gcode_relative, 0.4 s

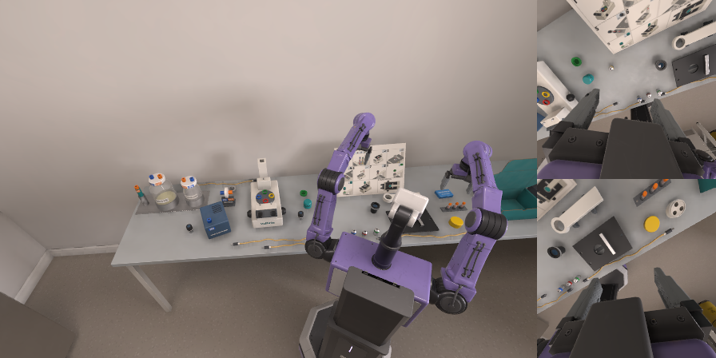R 551 -227 301, -1 -1 -100, 16 -99 1, 94. L 518 224 355, 0 1 -100, -7 -100 -1, 92. Base. Camera -555 96 1185, 63 38 -68, 47 -88 -6

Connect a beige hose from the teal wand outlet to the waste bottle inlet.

T1 G91 G1 X7.0 Y-26.2 Z-19.6 A-1.0 B1.1 C15.9 S94.0
T2 G91 G1 X-23.5 Y-35.0 Z-39.3 A0.7 B0.9 C-8.1 S34.0
